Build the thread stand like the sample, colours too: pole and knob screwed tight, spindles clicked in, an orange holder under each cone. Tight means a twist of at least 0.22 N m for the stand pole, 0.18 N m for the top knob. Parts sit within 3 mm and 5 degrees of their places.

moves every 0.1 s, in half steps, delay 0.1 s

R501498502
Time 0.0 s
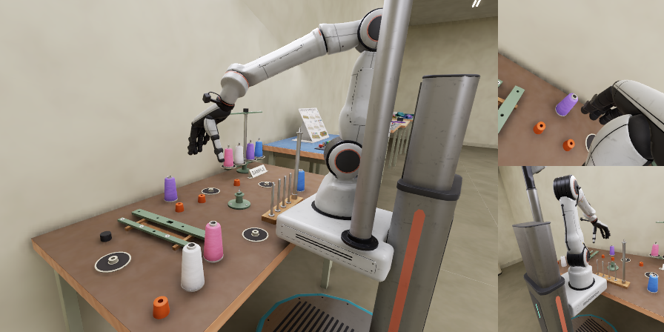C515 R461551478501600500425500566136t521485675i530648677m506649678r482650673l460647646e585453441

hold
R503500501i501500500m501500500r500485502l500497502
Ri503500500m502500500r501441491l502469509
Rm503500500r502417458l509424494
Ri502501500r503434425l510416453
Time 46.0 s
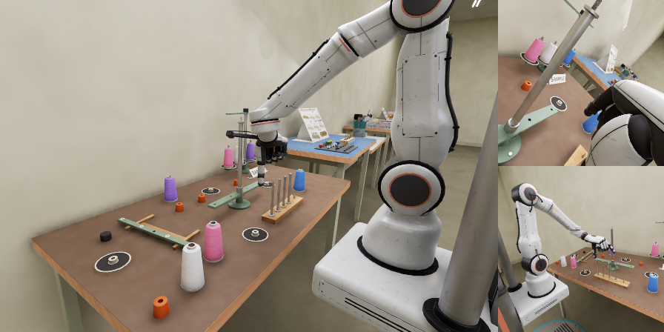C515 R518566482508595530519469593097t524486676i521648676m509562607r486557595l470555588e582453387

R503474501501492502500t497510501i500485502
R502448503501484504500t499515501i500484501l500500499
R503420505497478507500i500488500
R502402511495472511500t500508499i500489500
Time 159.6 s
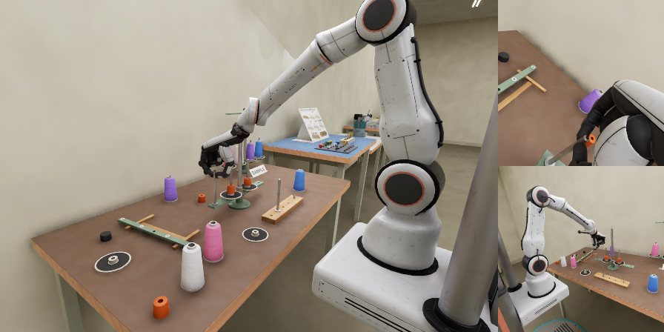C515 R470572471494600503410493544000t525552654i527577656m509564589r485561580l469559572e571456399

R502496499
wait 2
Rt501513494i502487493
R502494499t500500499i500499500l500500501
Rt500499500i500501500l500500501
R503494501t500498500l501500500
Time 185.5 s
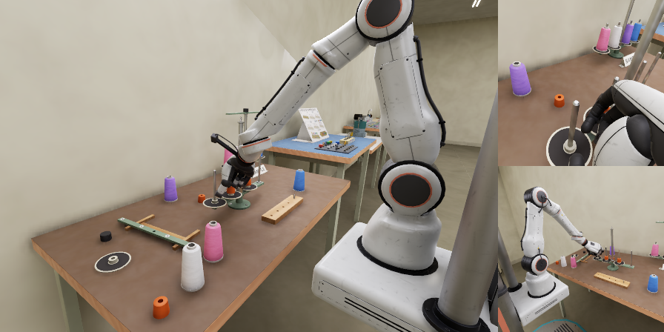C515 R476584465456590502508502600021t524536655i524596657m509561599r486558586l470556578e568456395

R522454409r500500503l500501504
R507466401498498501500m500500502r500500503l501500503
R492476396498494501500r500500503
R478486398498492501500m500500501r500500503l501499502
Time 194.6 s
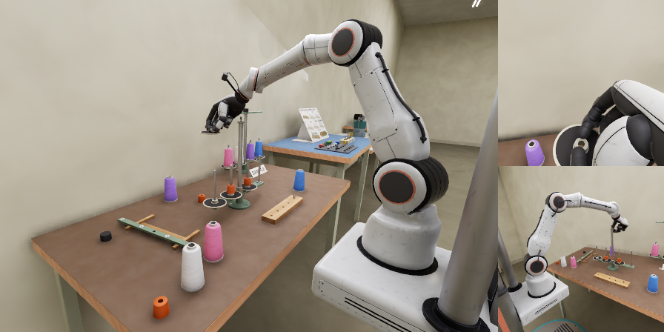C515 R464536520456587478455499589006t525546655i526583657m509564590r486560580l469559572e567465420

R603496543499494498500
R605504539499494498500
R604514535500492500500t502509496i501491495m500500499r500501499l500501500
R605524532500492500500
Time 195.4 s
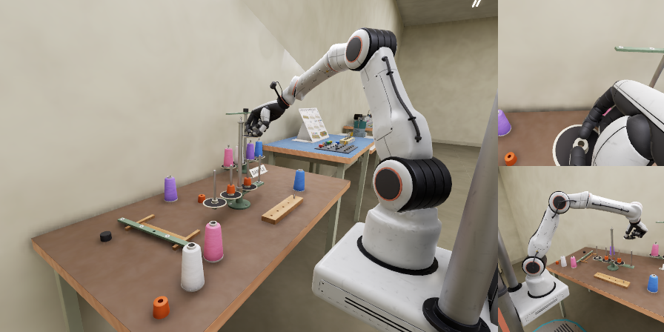C515 R505543535458587473445499584006t526546655i526582656m509564589r486561579l468560572e579467429

R535570505500488500500
R514550500499492498500
R503526498499496498500
hold
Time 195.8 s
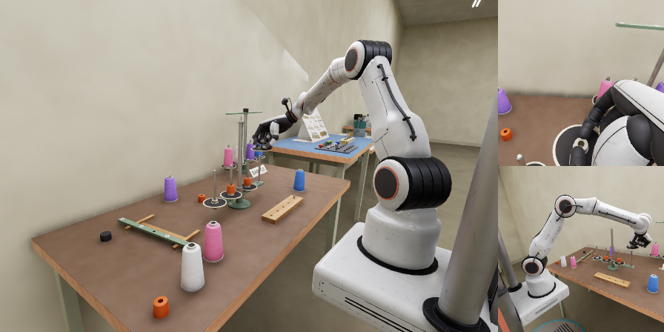C515 R514558537461587469438500578006t526546655i526582656m509564589r486561579l468560572e581472436

hold
hold
hold
hold
R499498496
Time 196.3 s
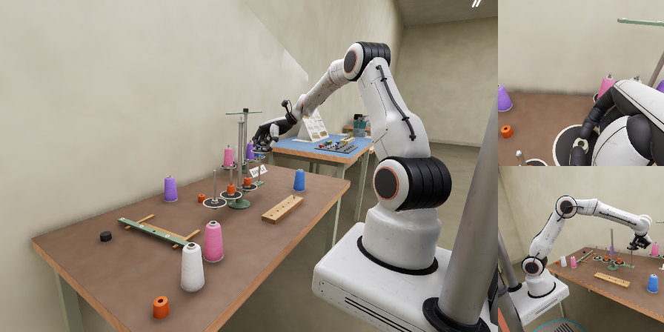C515 R514559536461587469438500578006t526546655i526582656m509564589r486561579l468560572e581473437

hold
hold
hold
R502502496502500503500
R501510494502500506500
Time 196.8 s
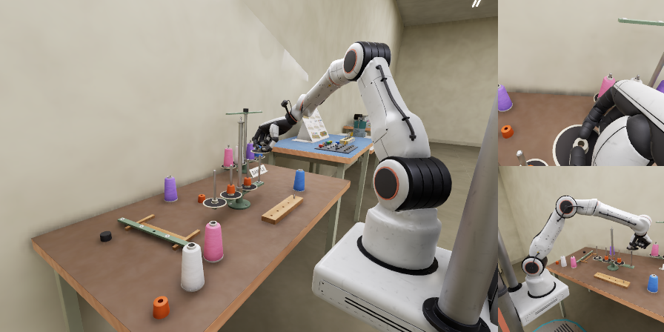C515 R514559536461587469437500578006t526546655i526582656m509564589r486561579l468560572e581472437

R501514494
R501516497501500502500
R501518497t499510496
R501522497
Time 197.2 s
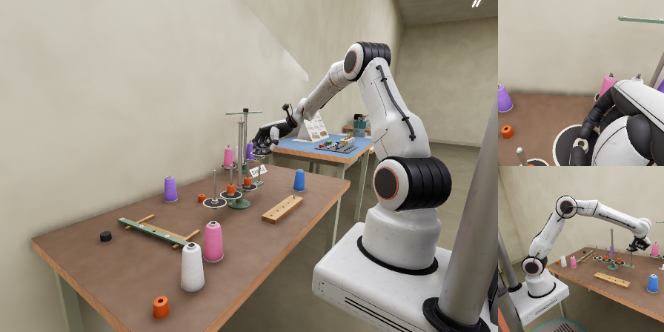C515 R514563536459586470437498578006t526546655i526582656m509564589r486561579l468560572e581473438

R501534497
R501548497
R501562497
R501568497
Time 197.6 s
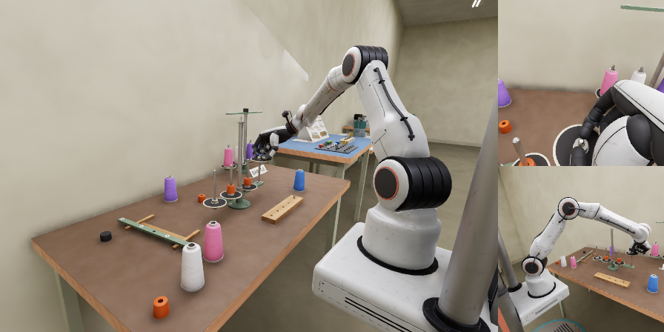C515 R514572536459586470437498578006t525546655i526582656m509564589r486561579l468560572e580476441

R502572499
R502570499
R502564499
R502556499
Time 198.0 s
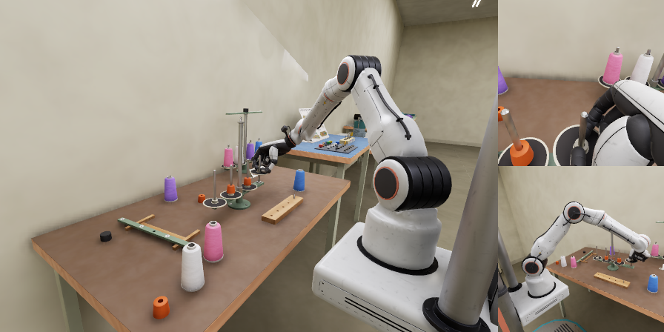C515 R514588536459586469437498578006t525546655i526582656m509564589r486561579l468560572e579482447

R502538499
R502520499
R502506499
hold
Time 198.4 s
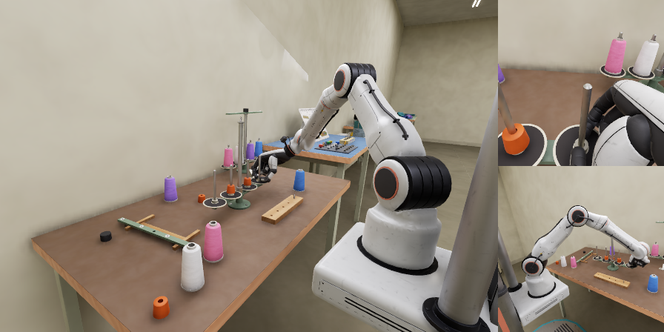C515 R514596536459586470437497578006t525546655i526582656m509564589r486561579l468560572e579484449

hold
R501498497t500505498i501496498
Rt499500500i500499500
Rt500499500i500501500
R502496499t500498500i500502500
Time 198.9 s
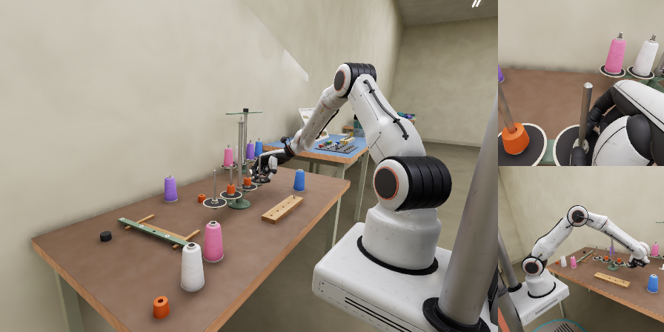C515 R514596536459586470438497578007t525545655i526583657m509564589r486561579l468560572e579484449

R502486499t500498500i500502500
R502472499t500497500i499503500
R503454498500502500500t499493500i498510500m500499506r500498505l501497503
R509438499502508499500t498490500i498513500m500499508l500498504
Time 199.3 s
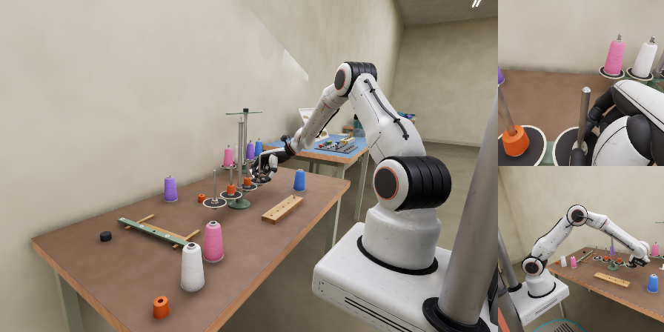C515 R514592536459586470438497578011t525542655i525586657m509563589r486561579l468560572e580482447

R517420503502516499500t499494500m500501510r500498510l501497508
R523404509501522497500m499500509l501499505
R519400514501528497500m499499507r500500505
R510402518502534496500m500499505r500500503l501500502
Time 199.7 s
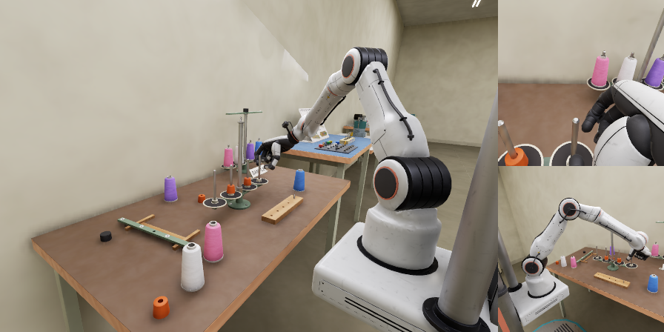C515 R517577537456587475447497585024t524535655i524598657m509563600r486558589l469556580e581474439

R495412518501536494500r500500503l501500502
R481424518501536494500l500500502
R468438517501534494500r500499502l500500503
R457448512499530496500
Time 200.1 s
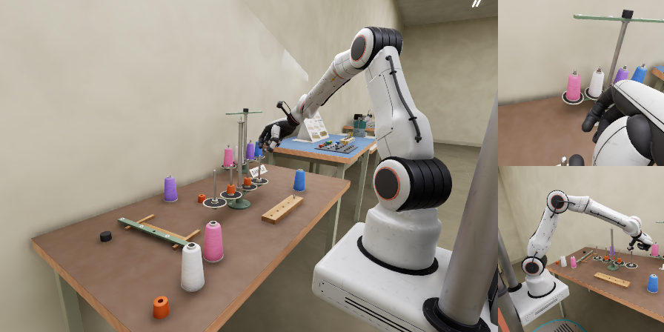C515 R516557543454588490475498597024t524535655i524598657m509562605r486558593l469556582e580464424

R448458509501526497500
R446466506502524496500
R443474503502524496500
R440476500501524497500
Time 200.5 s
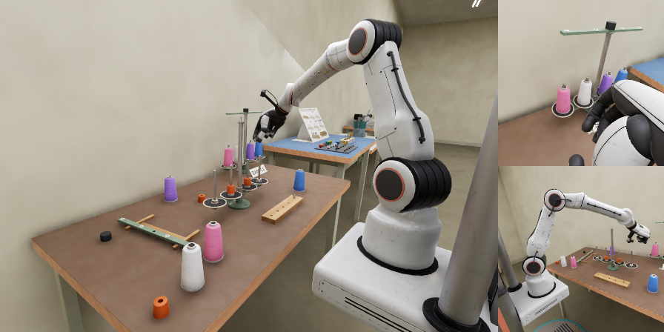C515 R506549546455589497492499600024t524535655i524598657m509562605r486557594l469556585e576463422

R436482495501522497500
R432484493501522497500
R429488488501522497500
R417490482499526496500
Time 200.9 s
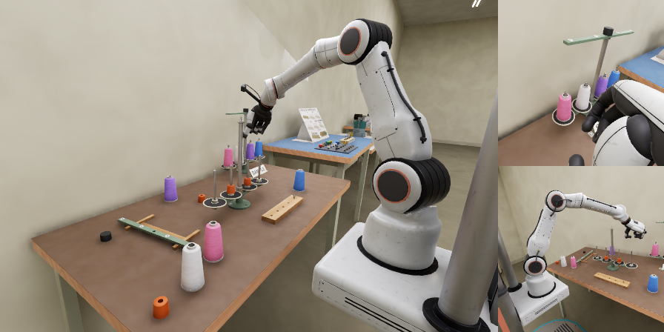C515 R491545546457590506512499599024t524535655i524598657m509562605r486557594l469556585e567465421

R406496473498530497500
R401504462499532496500
R403510450499534496500
R410520440498536497500
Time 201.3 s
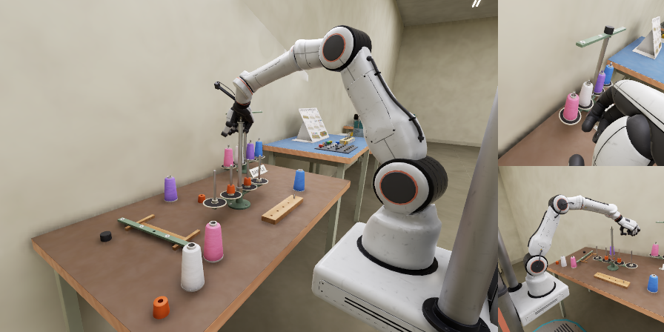C515 R470545539462592514534499594024t524535655i524598657m509562605r486557594l469556585e554471421

R423530434498536497500
R438542428498536497500
R453552425496538498500
R470562428496536498500
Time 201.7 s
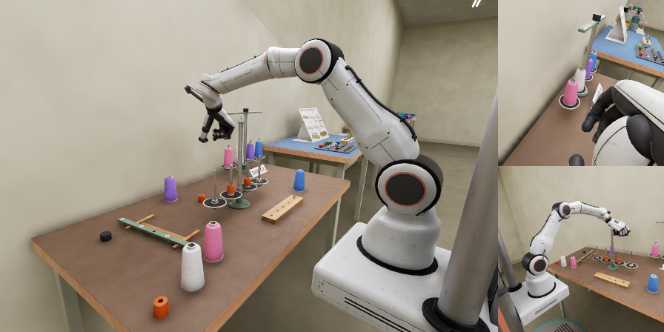C515 R455552525470592524559499581024t524535655i524598657m509562605r486557594l469556585e539479419

R481572430496536498500
R492584435496536498500
R499594442494536499500
R507600454494534499500
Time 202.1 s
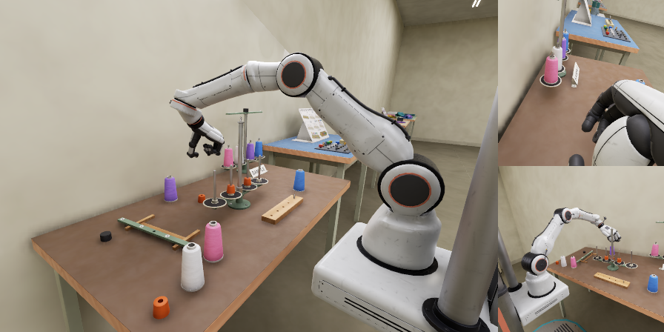C515 R451568511478593530579499561024t524535655i524598657m509562605r486557594l469556585e528489417

R508604463494532499500
R509606474494530499500
R506600484496524498500
R506578491497518499500
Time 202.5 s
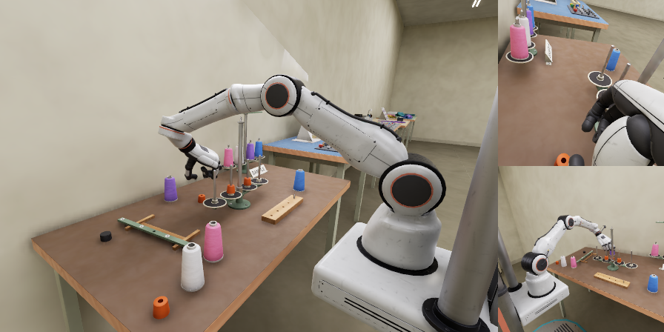C515 R453588505485594532591500542024t524535655i524598657m509562605r486557594l469556585e522499419

R504554495498512501500
R503524498498506501500
hold
R503498501
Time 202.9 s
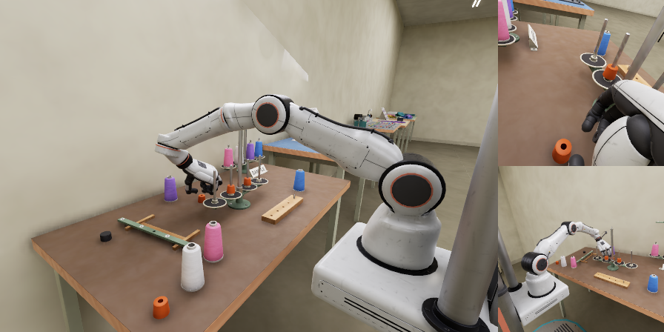C515 R453601503489594533595500532024t524535655i524598657m509562605r486557594l469556585e517509421

hold
hold
hold
R503496501
R504496502
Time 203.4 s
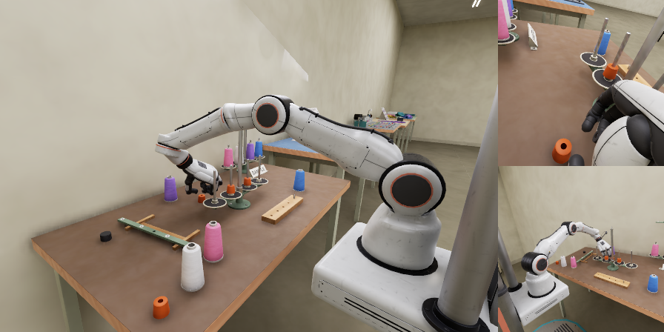C515 R453601503489594532595500533024t524535655i524598657m509562605r486557594l469556585e517509421

R504498502
hold
hold
hold
R496508512
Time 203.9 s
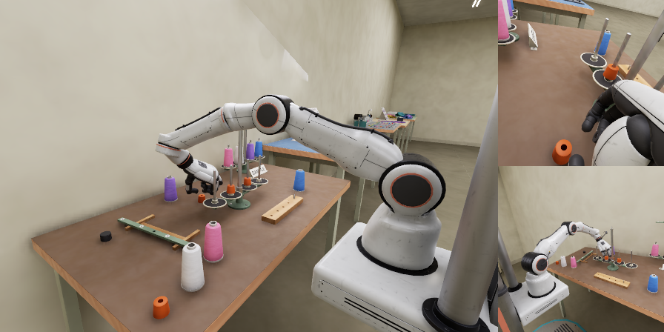C515 R454601504489594532594500533024t524535655i524598657m509562605r486557594l469556585e518509421

R491520523
R491534526499500498500
R490538521
R495536513
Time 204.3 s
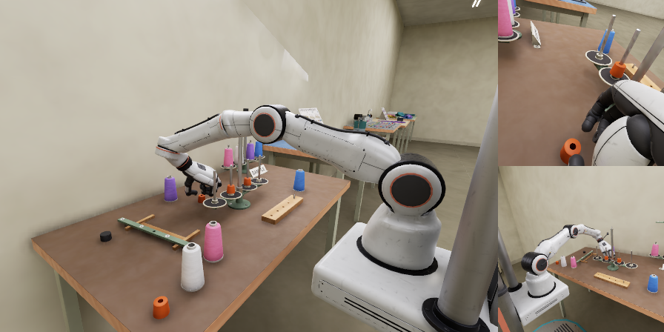C515 R451606508490594531595499533024t524535655i524598657m509562605r486557594l469556585e515521424

R499526506
R503514501
hold
hold
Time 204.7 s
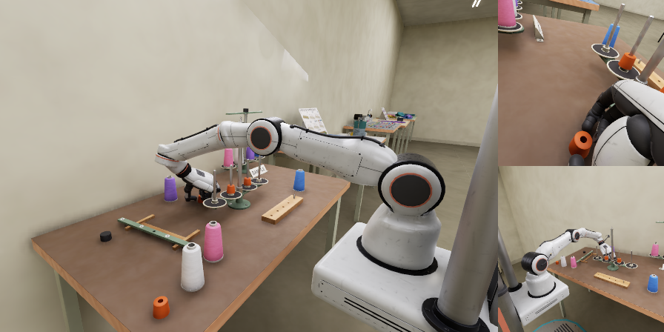C515 R451612509490594532594499533024t524535655i524598657m509562605r486557594l469556585e515524425

R502496499
Rt500504500i500497500
R502496499t501506500i501495500
Rt500505500i501495500
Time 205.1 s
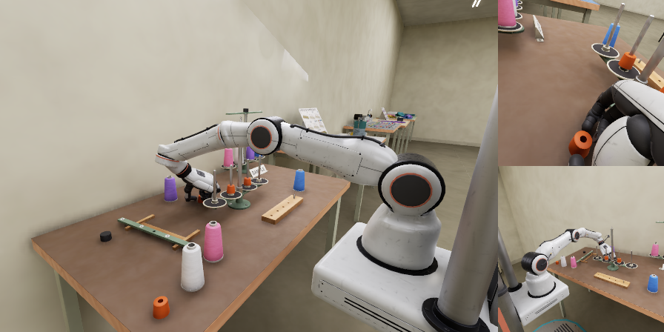C515 R451611509489594532594499533021t524537655i524597657m509562605r486557594l469556585e515523425

Ri501495500
Ri501495500
Rt500502500i500495500
Rt500503500i500495500
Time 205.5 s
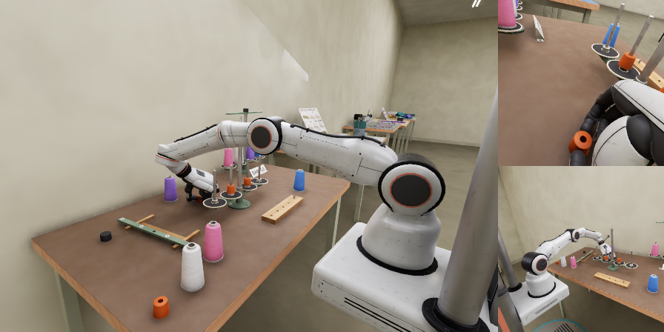C515 R451611509489594532594499533014t524541655i525591657m509562605r486557594l469556585e515523425

Rt500500499i500498499
Rt500503498i501496498m500500497r500500497l501500498
Rt501507497i501493496m500499495r500500496l501501496
Rt501508497i501492496r500500496
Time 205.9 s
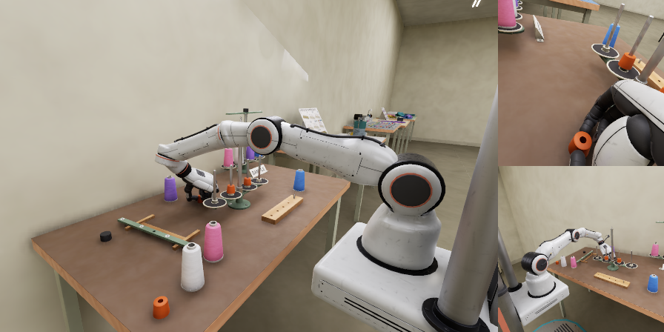C515 R451611509489594532594499533012t524541654i525588656m509562603r486557592l470556583e515523425

Rt501509497i501491497m500500495r500500496l501501496
Rm500500495r500500496l501501497
Rm500500496r500501496l500501497
Rm500500496r500501496l500501497
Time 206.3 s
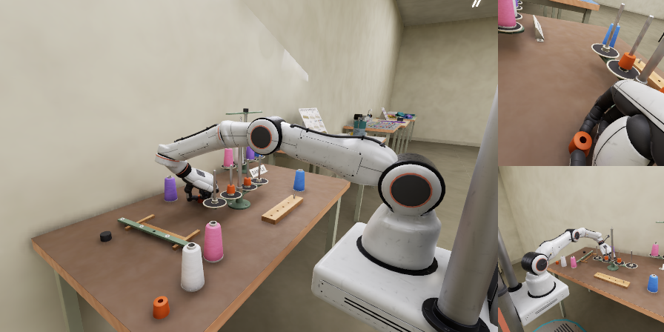C515 R451611509489594532594499533012t524541655i525588657m509561597r486557587l470558578e515523425

R502494499m500500496r500501496l500501497
R502480499m500500496r500501496l500501497
R501458497m500501497r499501497l500501497
R503432491500502500500
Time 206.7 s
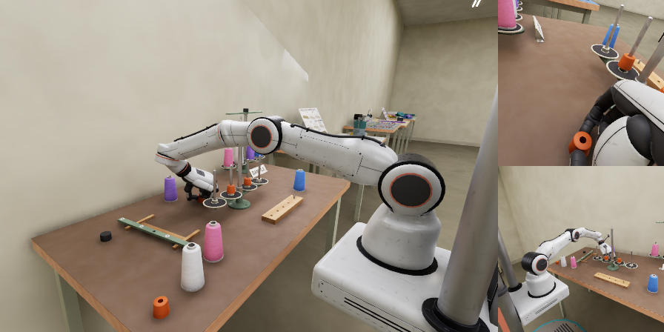C515 R451608509489594532594500533012t524541655i525587657m509562592r486558582l469559574e515521424

R505414482m500502498r499502498
R507402471500502500500
R511396463500504500500
R515396458500504500500
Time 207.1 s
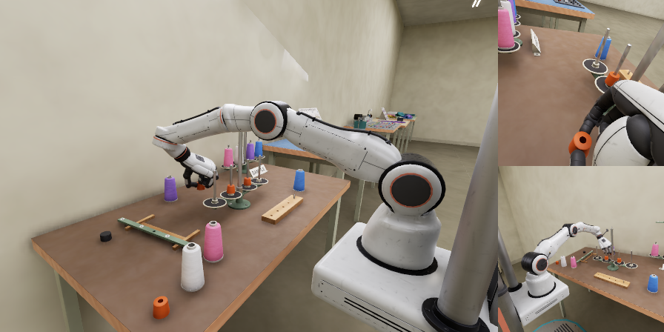C515 R451592505489594532595500532013t524541655i525587657m509564590r486560580l469560573e517510422

R520400452500506500500
R527404445500506500500
R531412440499506498500
R538422432499506498500
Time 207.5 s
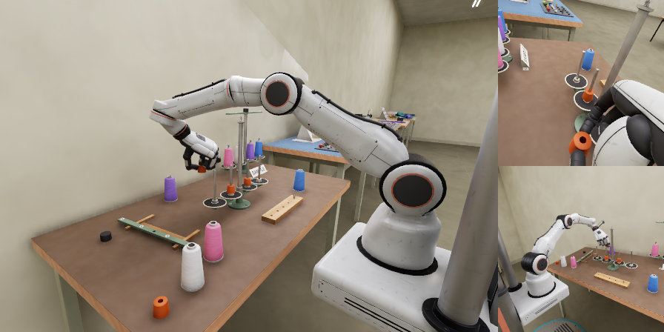C515 R455570495489594533596501529013t524541655i525587657m509564589r485560580l469560573e523493415

R545434425
R553456418501500497500
R554478419502496499500
R543506439499494498500
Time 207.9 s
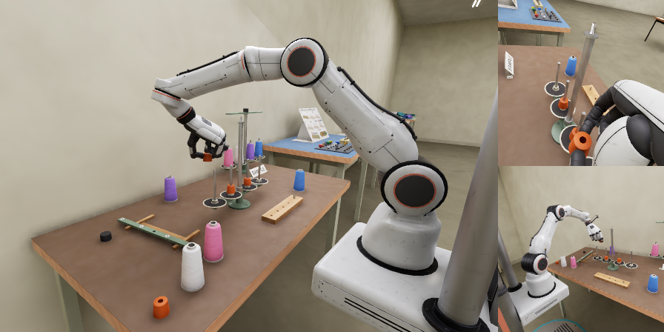C515 R464556479490594534596501528013t524541655i525587657m509564589r485560580l469560573e534477405

R527522465497494499500
R511520485499496498500
R504506495499498498500
hold
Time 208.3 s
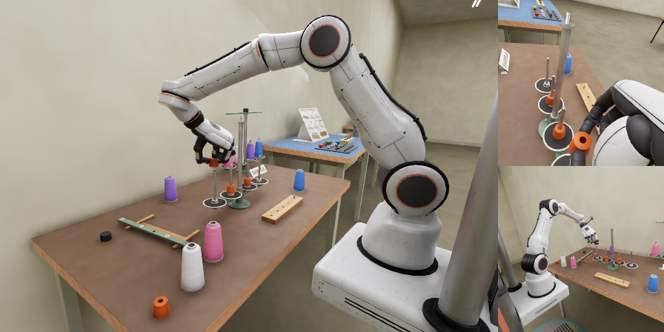C515 R470559470488593534595500532013t524541655i525587657m509564589r485560580l469560573e541470400

hold
R507506500
R508514502
R507518503
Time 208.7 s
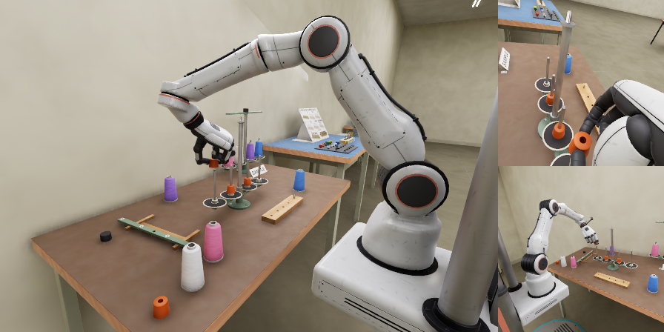C515 R470559470488594533595500532013t524541655i525587657m509564589r485560580l469560573e541470400

R504518499
R503522498
R503530501
R503548501
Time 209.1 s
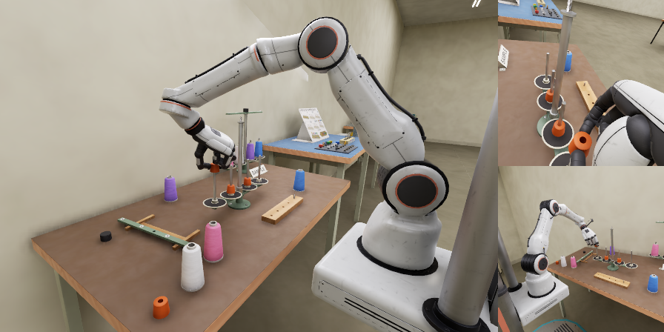C515 R471564470489594533595500532013t524541655i525587657m509564589r485560580l469560573e540471400

R503564501
R503572498
R504572499
R504566499
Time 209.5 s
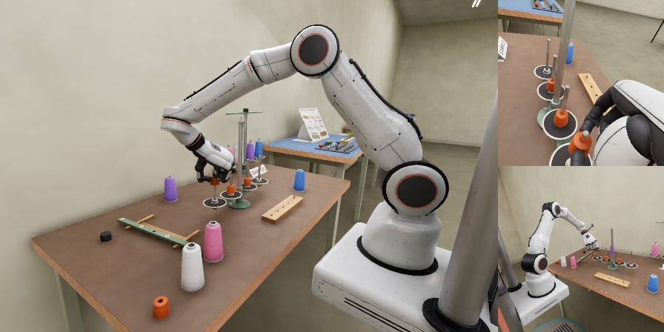C515 R471578470489594533595500532013t524541655i525587657m509564589r485560580l469560573e536474402

R504558499
R504538499
R504520499
R504508499
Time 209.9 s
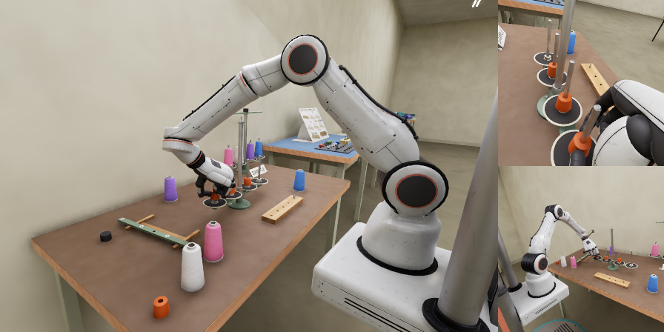C515 R471590470489594533595500532013t524541655i525587657m509564589r485560580l469560573e532478403

hold
hold
R503498501t500507498i501494497r500501499
R503496501t500502499i500498499
Rt500499500i500501500r500499500
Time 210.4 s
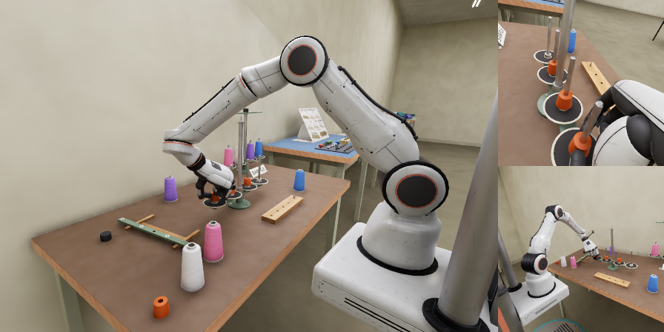C515 R471592470488594533595500532013t524541655i525587657m509564589r486560580l469560573e531479404

R503494501t500499500r500499500
R503486501t500498500i500502500
R502474499t500498500i500503500
R502468499t500495500i499507500m500499502r500500502l500499502
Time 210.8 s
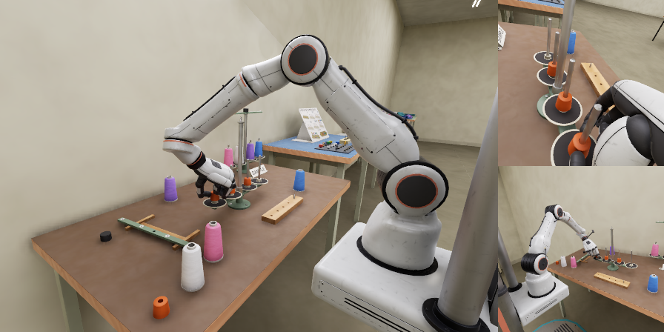C515 R471590470489594533595500532016t524539655i525589657m509564589r486559580l469560573e532478403

R501466494t500494500i499509500m500499508r500497504l500500504
R494462477503502501500t500497500m500497510r500498508l500499505
R487454456506504501500m500499510r500499506l501497508
R483452429506504501500m500500507r500500504l501497505
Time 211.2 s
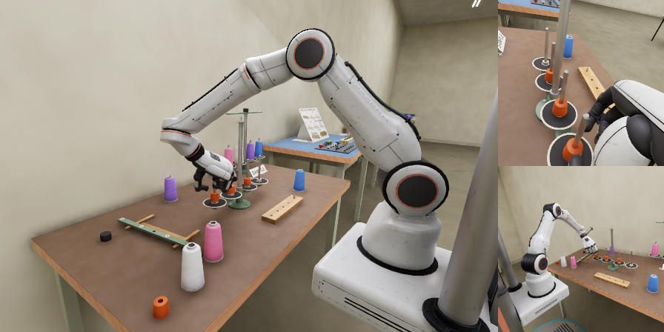C515 R470582466488593534595500531024t524534655i524598657m509561599r486557586l469558578e534476401

R483458412503504501500m500501505r500500503l501498504
R484466402503504501500r500500503
R486474398503502501500r500500503l501500502
R489486393503500501500r500500503
